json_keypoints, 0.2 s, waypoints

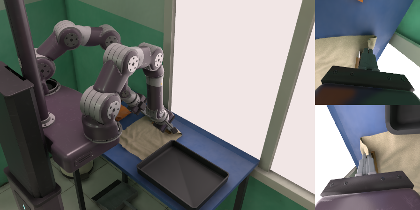R 498 -116 41, 57 9 -82, -82 3 -57, 2. L 504 40 39, 55 -19 -81, 83 7 55, 2. Base. Camera -444 -913 1041, 60 56 -58, 69 -72 1
{"right": {"points": [429.6, -127.8, 139.2, 507.1, -116.7, 47.6, 489.2, -116.1, 35.1]}, "left": {"points": [437.7, 62.0, 136.8, 513.1, 40.3, 45.3, 495.0, 38.8, 33.4]}, "base": [0.0, 0.0, 0.000]}

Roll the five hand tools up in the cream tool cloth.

{"right": {"points": [426.7, -128.3, 136.0, 505.0, -117.1, 45.2, 488.8, -116.5, 33.5]}, "left": {"points": [434.8, 62.4, 134.5, 511.0, 40.0, 43.9, 494.5, 38.5, 32.7]}, "base": [0.0, 0.1, 0.000]}
